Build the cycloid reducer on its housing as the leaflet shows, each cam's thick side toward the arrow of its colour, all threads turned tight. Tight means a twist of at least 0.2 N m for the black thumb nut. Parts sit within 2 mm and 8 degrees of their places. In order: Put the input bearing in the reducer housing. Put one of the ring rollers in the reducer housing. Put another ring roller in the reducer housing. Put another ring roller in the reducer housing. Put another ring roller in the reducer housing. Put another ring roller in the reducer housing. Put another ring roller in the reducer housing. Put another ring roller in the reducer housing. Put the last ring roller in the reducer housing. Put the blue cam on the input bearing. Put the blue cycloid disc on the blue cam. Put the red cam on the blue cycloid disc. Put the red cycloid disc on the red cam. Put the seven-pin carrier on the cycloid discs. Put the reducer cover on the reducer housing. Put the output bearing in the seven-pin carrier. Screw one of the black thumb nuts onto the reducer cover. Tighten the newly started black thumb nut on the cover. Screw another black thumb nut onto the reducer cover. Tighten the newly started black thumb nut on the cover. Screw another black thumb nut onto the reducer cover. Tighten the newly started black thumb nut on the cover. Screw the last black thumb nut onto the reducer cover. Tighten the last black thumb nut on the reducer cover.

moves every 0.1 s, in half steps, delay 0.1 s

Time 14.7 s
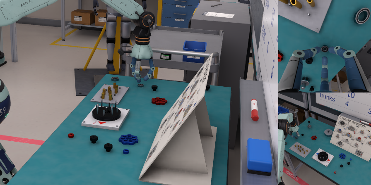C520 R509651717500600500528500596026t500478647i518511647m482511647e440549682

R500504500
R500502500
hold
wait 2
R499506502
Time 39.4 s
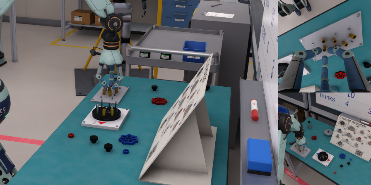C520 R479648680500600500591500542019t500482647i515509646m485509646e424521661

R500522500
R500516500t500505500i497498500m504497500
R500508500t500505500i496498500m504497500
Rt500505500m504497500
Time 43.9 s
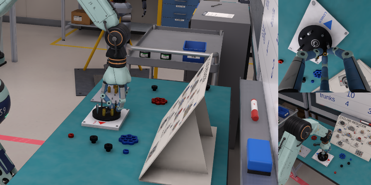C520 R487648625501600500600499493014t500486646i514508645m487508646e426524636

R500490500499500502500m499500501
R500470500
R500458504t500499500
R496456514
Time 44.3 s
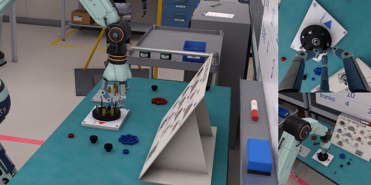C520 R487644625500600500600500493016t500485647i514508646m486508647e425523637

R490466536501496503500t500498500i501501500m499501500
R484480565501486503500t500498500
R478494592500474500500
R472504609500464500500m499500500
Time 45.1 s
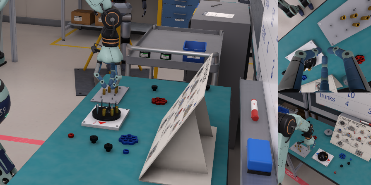C520 R478640661500600499595501531019t500482647i515509646m485509647e418516651

R473514603502458501500
R477520584502458501500
R485524556503464499500
R494524529503476499500
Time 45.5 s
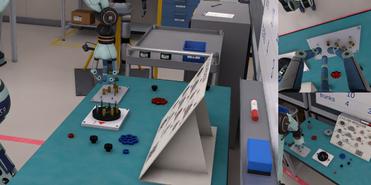C520 R473644682500600499579501561019t500482647i515509646m485509647e419517662

R498520511502486501500
hold
hold
hold
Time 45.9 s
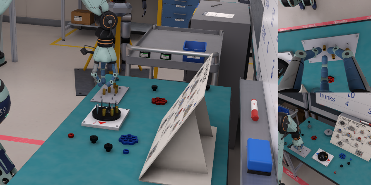C520 R472647684499600500575500566019t500482647i515509646m485509647e420518663

hold
R500500500
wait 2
R500508500
R500518500
R500524500
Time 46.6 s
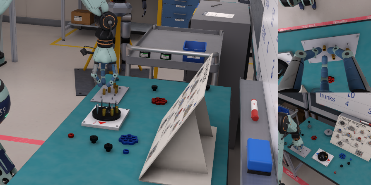C520 R472648684499600500575500566019t500482647i515509646m485509647e421519663

R500524500t500505500i496498500m505497500
R500522500
R500516500t500505500i496498500m505497500
R498508499t500505500i496497500m505497500
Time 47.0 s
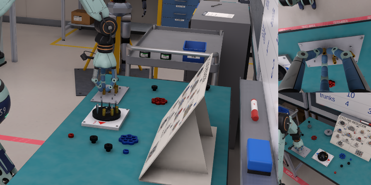C520 R472653684499600500575501566011t500486647i512507647m488507647e424521664

Rt500501500i496497500m501500500
Rt500503498i496498498m505497497
Rt500507496i491495494m510494493
Rt500508496i491495494m511494493
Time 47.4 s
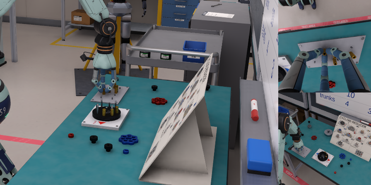C520 R472653684499600500575500566008t500488647i511506647m489506647e424522664

hold
R499496502m510495495
R499480502
R501462498
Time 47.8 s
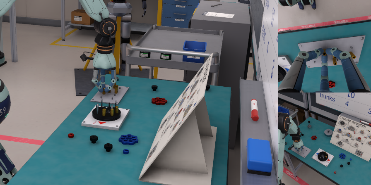C520 R472653684499600500575500566007t500488646i510506646m490505646e424522664

R505454484
R511454462
R519460430
R526466402
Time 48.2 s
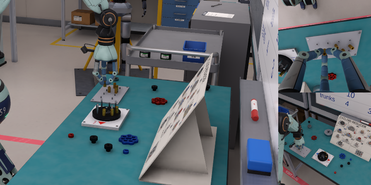C520 R474643678500600500575500566007t500488646i510506646m490506646e419517660

R532472384498498499500
R532476377t500508496i490495494m510494494
R531478379t500509495i489494493m511493493
R531480386t500510495i488493493m513493493
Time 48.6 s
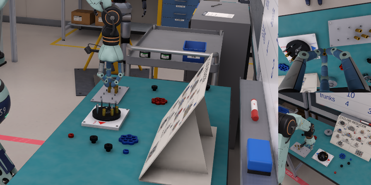C520 R480637653500600500575500566007t500489646i510506646m490505646e417515650

R526490402i487493492m514493492
R520502424498498499500
R513512452
R507518476t500507497i491495495m509495495
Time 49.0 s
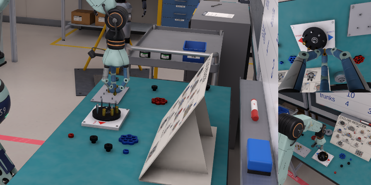C520 R485635633500600500574500567006t500489646i510506646m490505646e419517642

R502514492
hold
hold
hold
hold
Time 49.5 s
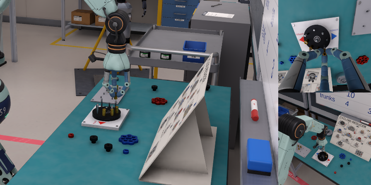C520 R486638632500600500574500567007t500489646i510506646m490505646e421518640

hold
R500504500
R500506500
R501510498
R500510500
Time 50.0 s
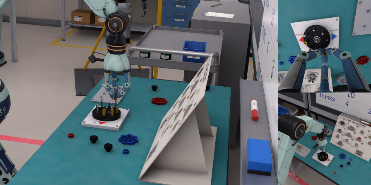C520 R486639632500600500574500567007t500489646i510506646m490505646e421519640

R500510500
R500510500
R500512500
R500512500
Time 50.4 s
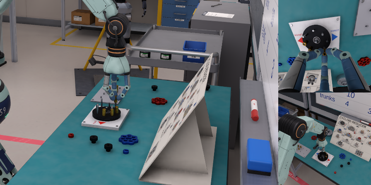C520 R486641632500600500574500567007t500489646i510506646m490505646e422520640

R500510500
R500510500
R500512500
R500512500
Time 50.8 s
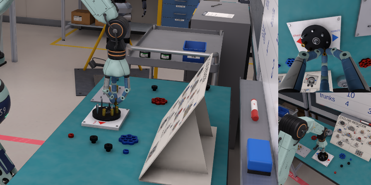C520 R486644632500600500574500567007t500489646i510506646m490505647e424521640

R500510500
R500510500
R500510500
R500510500t500504498i496497498m505497498
